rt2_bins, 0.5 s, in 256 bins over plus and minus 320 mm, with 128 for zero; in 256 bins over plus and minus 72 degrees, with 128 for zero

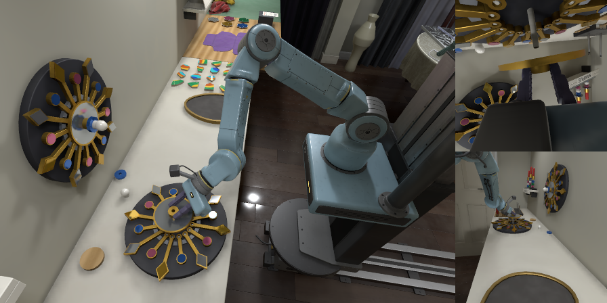R 597 322 899, 68 48 -56, -57 82 0, 28. Base. Camera 435 662 1514, 5 -68 -73, -99 -14 6

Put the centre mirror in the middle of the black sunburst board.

0 127 127 126 128 128 128 255 128 128 128
